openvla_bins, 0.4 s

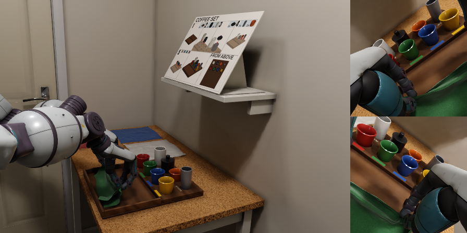R -189 232 1017, -4 97 26, 85 -10 52, 0, tips 21 53 151, 31 63 154, 6 64 153. L -278 184 1181, -3 97 26, -93 7 -37, 0, tips 23 -52 151, 31 -69 155, 6 -65 152. Base. Camera 570, 4 -97 -26

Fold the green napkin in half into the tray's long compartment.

136 134 134 128 128 128 0 128 128 128 128 128 128 128 128 128 136 134 133 128 128 128 0 128 128 128 128 128 128 128 128 128 128 128 128
